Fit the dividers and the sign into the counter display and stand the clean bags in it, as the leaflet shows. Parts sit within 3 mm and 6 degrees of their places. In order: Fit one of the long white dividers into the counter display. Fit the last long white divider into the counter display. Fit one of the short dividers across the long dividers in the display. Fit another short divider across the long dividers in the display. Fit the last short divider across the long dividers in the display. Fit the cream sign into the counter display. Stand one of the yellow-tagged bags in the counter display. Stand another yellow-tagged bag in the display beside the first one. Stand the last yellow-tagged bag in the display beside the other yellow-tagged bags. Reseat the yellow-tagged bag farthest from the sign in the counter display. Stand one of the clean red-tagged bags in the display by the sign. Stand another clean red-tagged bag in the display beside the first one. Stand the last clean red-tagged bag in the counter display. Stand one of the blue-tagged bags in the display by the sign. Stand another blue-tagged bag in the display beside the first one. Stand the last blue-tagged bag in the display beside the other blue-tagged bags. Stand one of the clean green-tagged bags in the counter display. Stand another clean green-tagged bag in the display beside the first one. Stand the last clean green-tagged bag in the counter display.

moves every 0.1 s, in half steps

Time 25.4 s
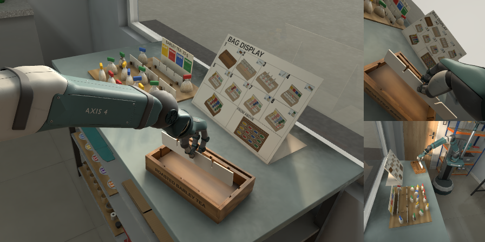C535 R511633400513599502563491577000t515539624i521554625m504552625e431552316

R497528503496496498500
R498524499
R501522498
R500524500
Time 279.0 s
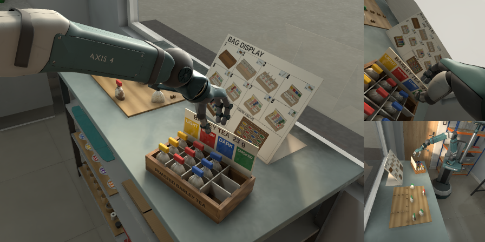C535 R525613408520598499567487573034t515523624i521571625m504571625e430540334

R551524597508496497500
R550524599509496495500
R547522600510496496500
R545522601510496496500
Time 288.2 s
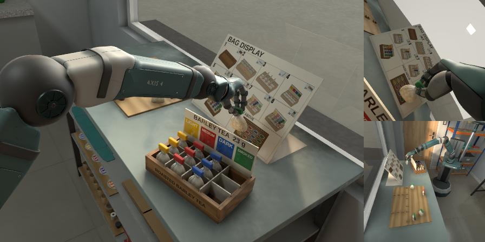C535 R546618428542590516550463578007t515532624i521556625m504554625e451556338

B462502469
R498500504 B472501477
B484501488
R498502504
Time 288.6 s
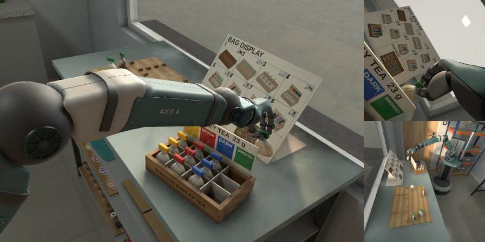C535 R556618406542590513555463575007t515532624i521556625m504554625e455556322

hold
R500500500
hold
hold
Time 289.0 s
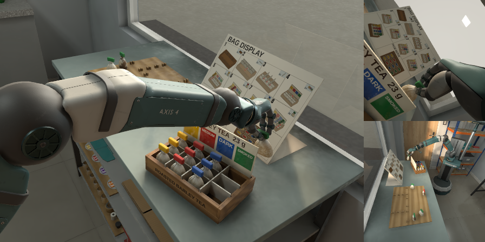C535 R556618406542590513555463575007t515532624i521556625m504554625e455556322

hold
R498480499 B500500500
R494460498
R475440487
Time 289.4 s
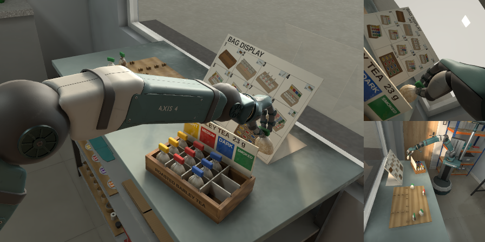C535 R555614406542590513555463575007t515532624i521556625m504554625e454555321

R456430475498498499500
R440428466
R434438462498496499500
R432464461
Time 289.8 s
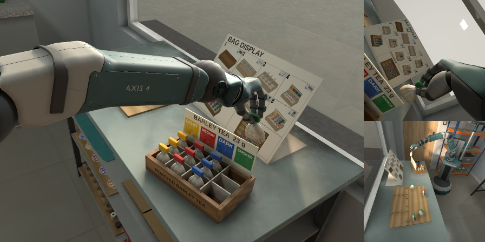C535 R544600399543589513553463576007t515532624i521556625m504554625e442545313

R437492463497498501500
R460540477497498501500
R486582492
R498602499
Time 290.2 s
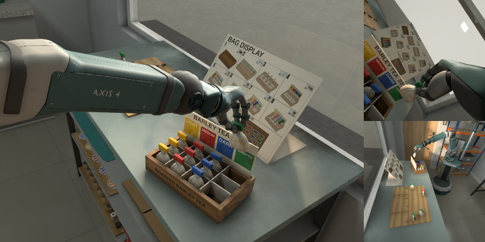C535 R535607394543589513552464577007t515532624i521556625m504554625e437541308

R500596500
R498574499
R500550500
R500524500
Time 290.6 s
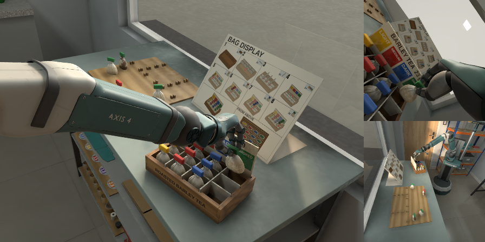C535 R535623394543589513552464577007t515532624i521556625m504554625e441544312

hold
hold
hold
R503514503496498500500
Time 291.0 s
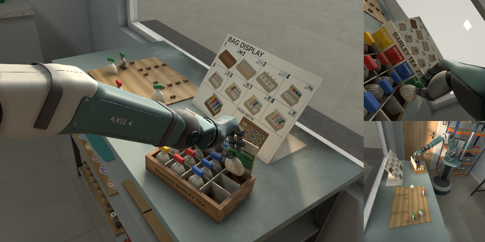C535 R535624394543590512552464577007t515532624i521556625m504554625e441544312

R505530504494496500500
R505544504496498500500
R499550502
R497544501
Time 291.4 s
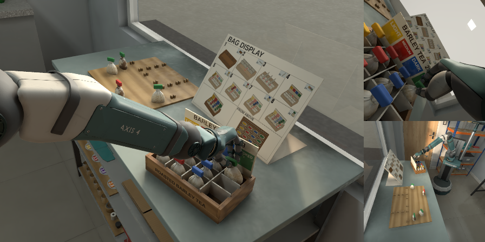C535 R535634395542590510551467579007t515532624i521556625m504554625e445547315

R496534500t500505499i500497499m501498499
R496518498t500502500i500499500m500499500
Rt500499500i500501500m500501500
Rt500497500i500504500m499503500
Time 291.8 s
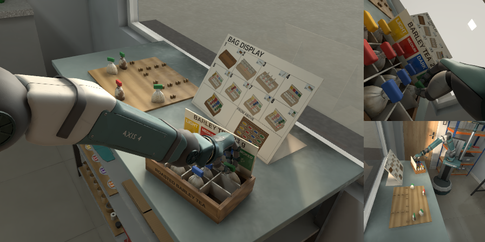C535 R535637395542590511551467579009t515531624i521556625m504554625e446548316

Rt500496500i500505500m500505500
hold
Rt500500499i500503500m500508500
Rt500502500i500502500m500506500
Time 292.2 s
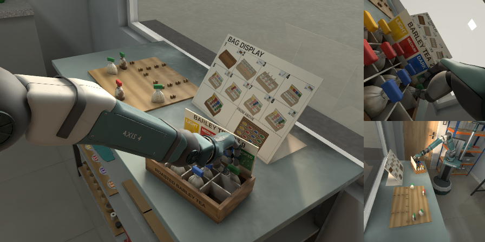C535 R535637395542590511551467579017t515528624i521561625m504560625e446548316

Ri500502500
hold
hold
R493484501t500503500i500499500m501499500
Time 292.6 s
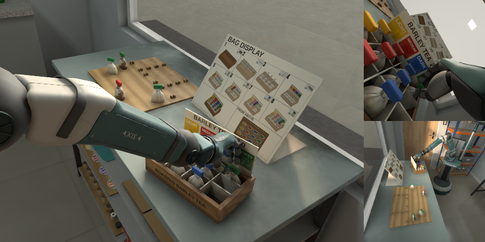C535 R535637395542590511551467579018t515530624i521563625m504564625e446548316

R486470503502500501500t500507498i500497499m501497499
R479466513511502505500t500502500i499500500m500499500
R480470528520506510500t500505499i500498500m500498500
R480476537525510513500t500499500i500501500m499500500
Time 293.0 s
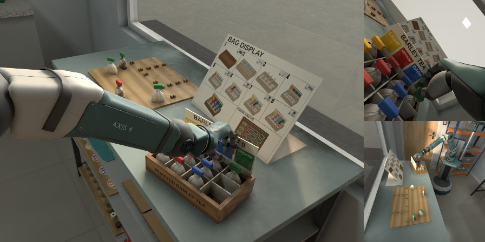C535 R531630399538591518555462574012t515535624i521561625m504562625e443546315

R479478539525510513500t500504499i500498499m500498499
R481484531521506511500t500496501i500501501m500501500
R487490521514504508500m500501500
R494496510507502505500t500496501i500501501m500501501
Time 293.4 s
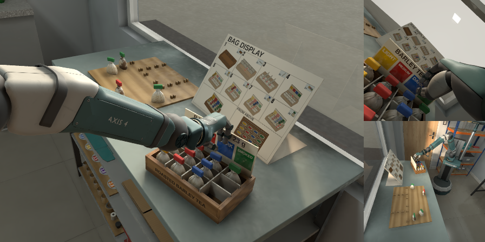C535 R527627405533590528562457566015t515533624i521562626m504562625e441546316

hold
R499500502
hold
R500502500
R498514499
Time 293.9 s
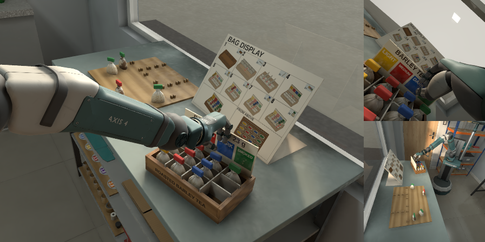C535 R527628405533590529562457566015t515532624i521562625m504562626e441546316

R498528499
R498540499
R498544499
R498536499
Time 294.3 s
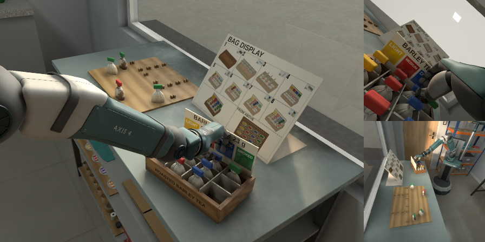C535 R527636405533590529562457566015t515532624i521562625m504562626e444548318

R500524500
R501514498
hold
hold
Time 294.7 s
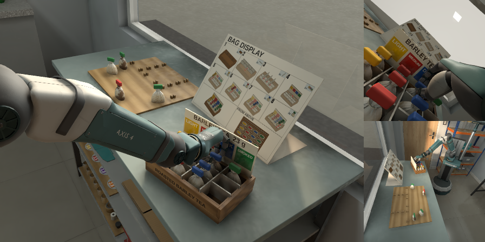C535 R527638405533590529562457566015t515532624i521562625m504562626e445549320

Rt500505500i500495500m500494500
hold
Ri500495500m500494500
Rt500502499i500498499m500499499
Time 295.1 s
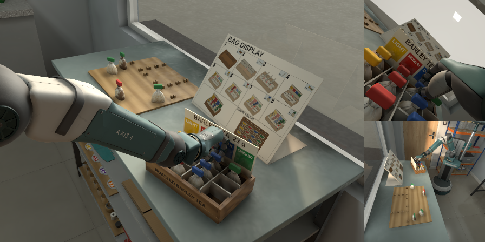C535 R527638405533590529562457566010t515534625i521559626m504558626e445549320

Rt500506498i500496498m500498498
Rt501510497i500494498m500497498
Rt501512496
hold
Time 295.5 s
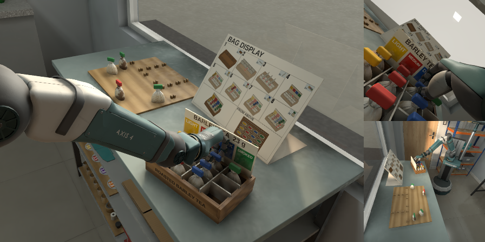C535 R527638405533590529562457566008t515535624i522558625m504558625e445549320

Ri499494498m501496499
hold
hold
R500488500
R500476500
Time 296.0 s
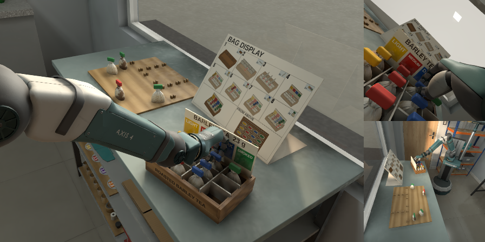C535 R527638405533590529562457566007t515535624i521558625m505558626e445549319

R498470499
R500472500
R500472500
R500470500
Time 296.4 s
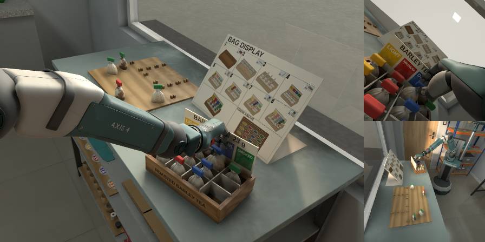C535 R527631405533590529562457566007t515535624i521558625m505558626e442547317

R502466501497500503500
R506466502492500508500
R506476502492500510500
R506488502492500510500
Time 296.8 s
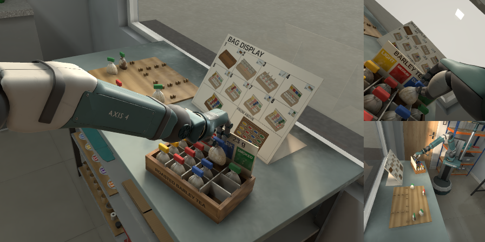C535 R527625405529593525564462567007t515535624i521558625m505558626e441545316

hold
hold
hold
R497512501494496500500
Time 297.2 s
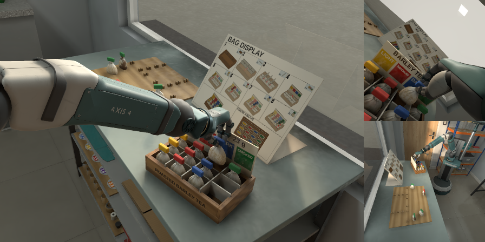C535 R528625405527594523565465568007t515535624i521558625m505558626e441546316

R497528503489494500500
R499544502
R500552500
R498550499
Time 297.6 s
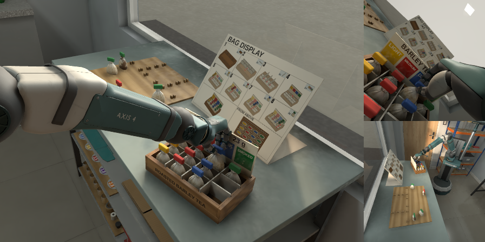C535 R527633405526595519563469571007t515535624i521558625m505558626e444548319

R497540501498498499500t500508498i500495499m500497499
R499522502t500503499i500498499m500499499
R500506500500500500500t500499500i500501500m500501500
Rt500497500i500504500m500503500
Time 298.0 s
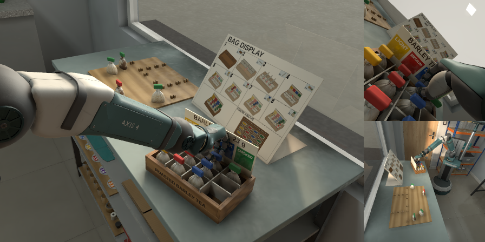C535 R527638405526595518562469572009t515534624i521558625m505558626e445550320

Rt500496500i500505500m500505500
hold
hold
hold
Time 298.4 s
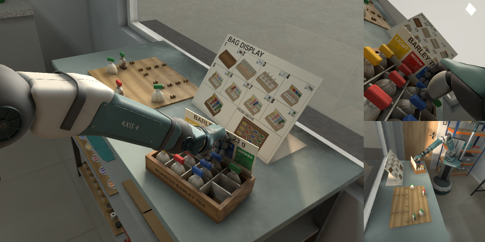C535 R527639405526595518562469572016t515531624i521563625m505561625e445550320

Rm500503501
hold
hold
R498482499t500496500i500504500m500509500
R494462498
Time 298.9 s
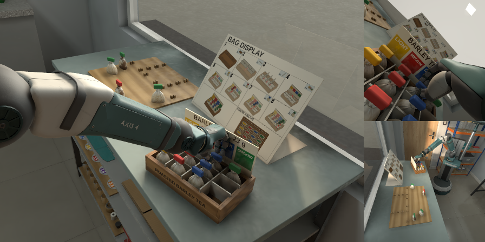C535 R527638405526595518562469572017t515530624i521563625m505562626e445549320

R493446497m500509499
R496436498
R498420499m500499500
R501410507498498499500m500497500
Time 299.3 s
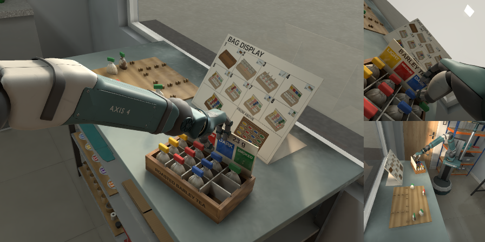C535 R526624405526595519562469572027t515527624i521567625m504572625e440545315

R504426536496494498500m500496500
R509454567493488495500
R511490589492484494500
R509514597492482492500
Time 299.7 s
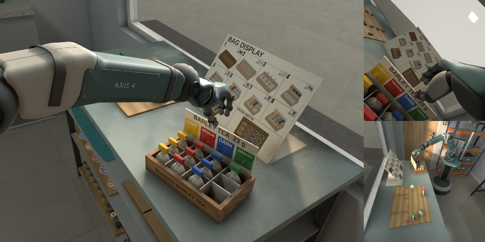C535 R527613417527595516555471578026t515527624i521567625m505568625e443548321

R507526603493482491500
R503528603493482491500
R499526601493482491500
R496528602495482491500
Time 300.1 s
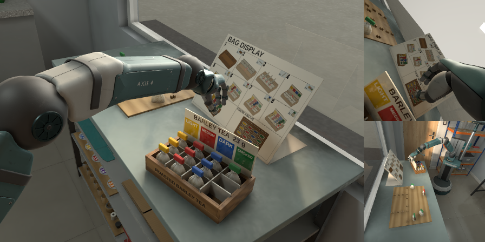C535 R529618438531594514543473586026t515527624i521567625m505568625e450562335

R494530602495482491500
R493534590495484491500
R492536560498490495500
R496536526
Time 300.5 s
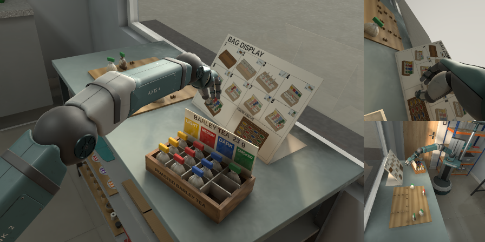C535 R528624455533593513532475591026t515527624i521567625m505568625e454582348

R499522508
hold
hold
hold
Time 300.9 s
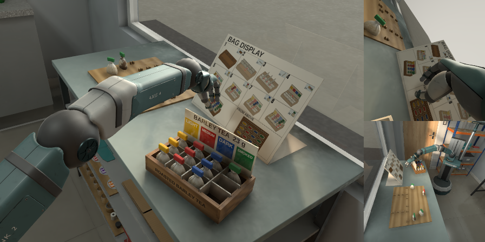C535 R528628457534593514531475591026t515527624i521567625m505568625e454583349

B501500501
B509500511
B524501527
R496502505498498499500 B540502545
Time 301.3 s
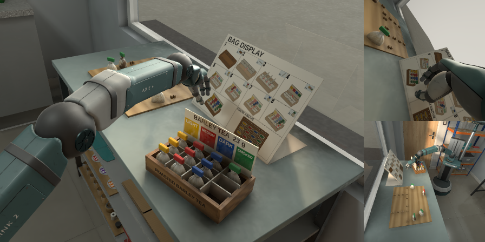C535 R517628470533593516526474593026t515527624i521567625m505568625e451583355

R495504507 B549502554
B551502556
B546502551
B534501539
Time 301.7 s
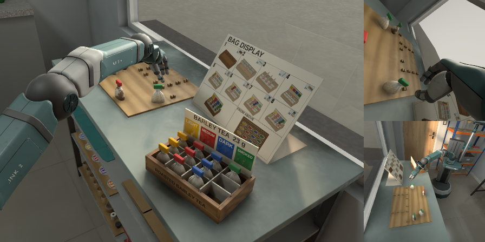C535 R483629505530593521511475596026t515527624i521567625m505568625e436583382

B518501520
R504496495
R504496495
hold
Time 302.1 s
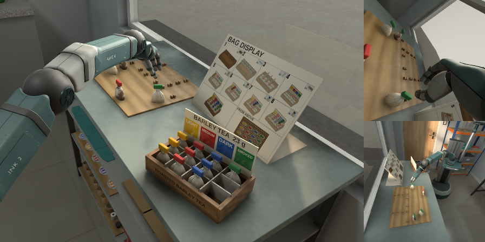C535 R479628509530593521509475596026t515527624i521567625m505568625e432583387

hold
hold
R495502491
R490506483501498498500
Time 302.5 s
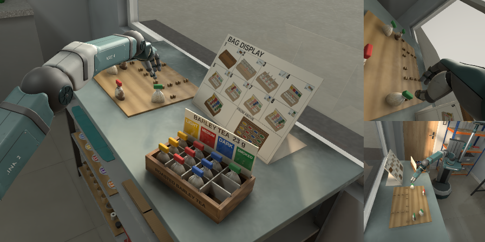C535 R478629508530593522509475596026t515527624i521567625m505568625e432582386

R487508479
R488508482499498497500
hold
R499500497
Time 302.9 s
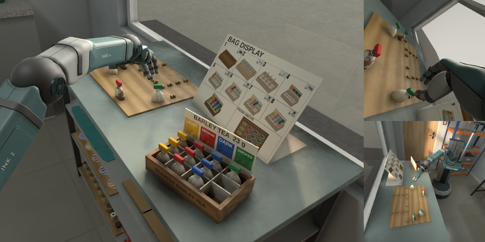C535 R477630505531592522507475597026t515527624i521567625m505568625e430576383

hold
hold
R506512502
R510526506
R517542511500502500500
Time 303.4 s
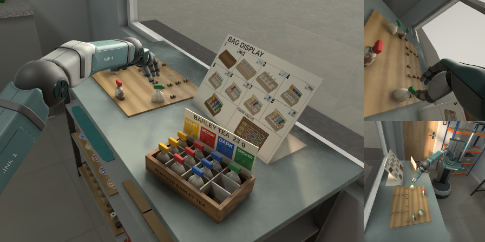C535 R478634506531593521507475597026t515527624i521567625m505568625e431578384

R519550512
R516544509500502500500
R510528506t500504500i500495500m500496500
R505512504
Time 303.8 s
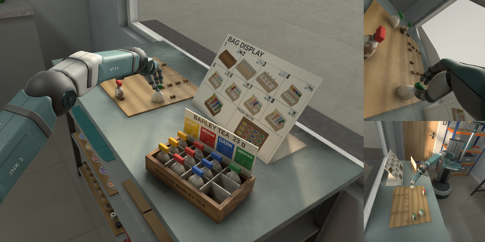C535 R481642508531593521508475597022t515528624i521565625m505566625e433585387

R502504501t500504500i500495500m500496500
Rt500504500i500495500m500496500
Ri500495500m500496500
Rt500503500i500495500m500496500
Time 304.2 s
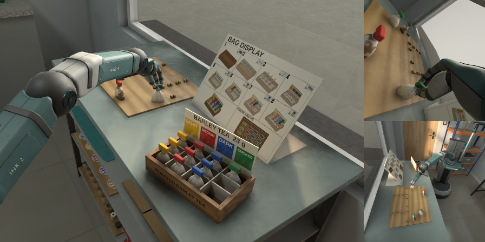C535 R481642507531593521508475597013t515532624i521559626m505561625e433585387

Rt500504500i500494500m500496500
Rt500504500i500494500m500496500
Rt500499500i500497500m500498500
R500502500t500504499i500497499m500500499
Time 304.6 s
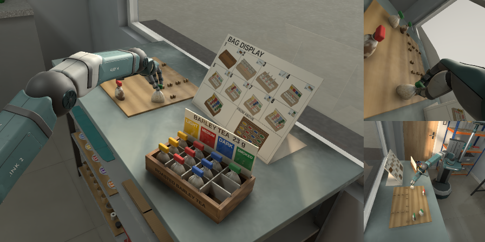C535 R481642507531593521508475596010t515532625i521555626m505558625e433585387

Rt501507498i499496498m500499499
Rt501508498m500500499
Rt501508498i500495498m500498500
hold
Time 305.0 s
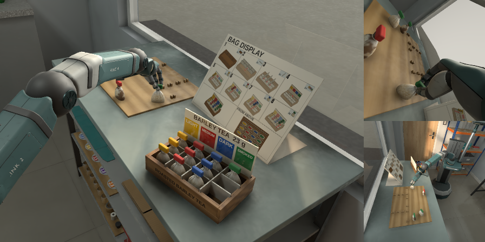C535 R481642507531593521508475597008t515534624i521556626m505559625e433585387

Rm500497499
R500498500
R500482496502502501500
R499462487501504503500
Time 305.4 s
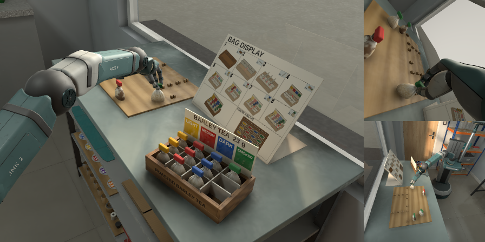C535 R481640507531593521509475596008t515534624i522555626m505558625e433584387

R495442465501508509500
R493430445501512513500
R491422433501516518500
R489420428500516520500
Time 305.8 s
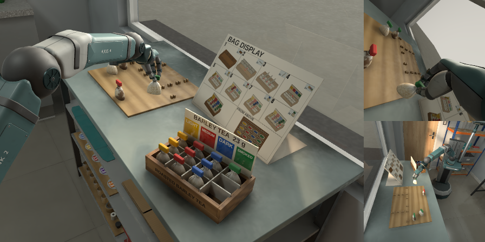C535 R479625495523595520521475594008t515534624i522555626m505558625e431568378

R487420427500516520500
R488420426501518518500
R489420428501518518500
R490424431499516517500
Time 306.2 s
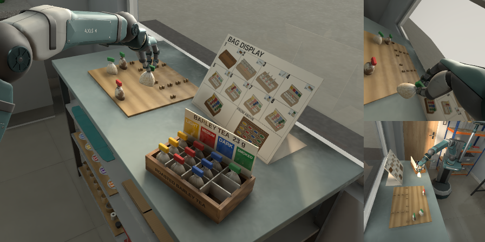C535 R476608480513597520536477590008t515534624i522555626m505558625e426553364

R490440446498514514500
R494460463500510511500
R497480481
hold
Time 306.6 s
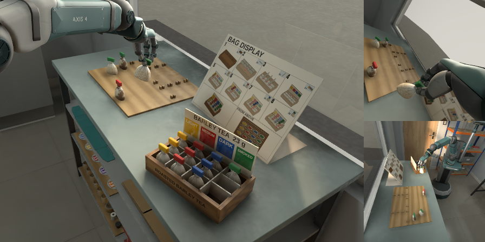C535 R474600473508598519543479588008t515534624i522555626m505558625e424547356

hold
hold
hold
B499500499
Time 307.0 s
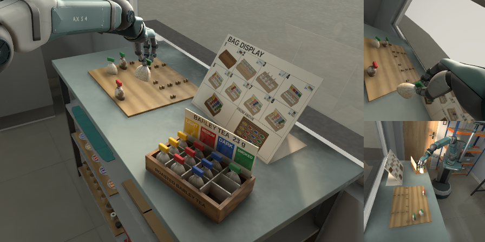C535 R474601473508598519542479588008t515534624i522555626m505558625e424547356

B492500491
B480500477
R504496495 B465501466
R502496496 B453501457
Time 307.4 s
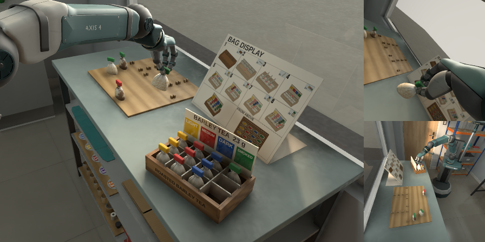C535 R493601455510598518551480584008t515534624i522555626m505558625e429547347

B445502448
R501498498 B441502441
B442502440
B446502443
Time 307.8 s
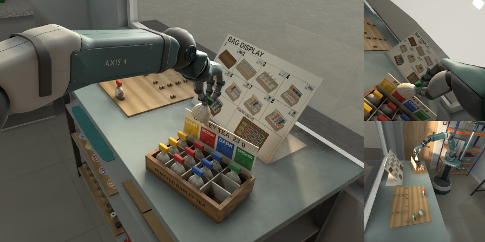C535 R522600411513598516565479573008t515534624i522555626m505558625e440547317

Rm500499500 B454501451
B465500463
B480499478
R500504504
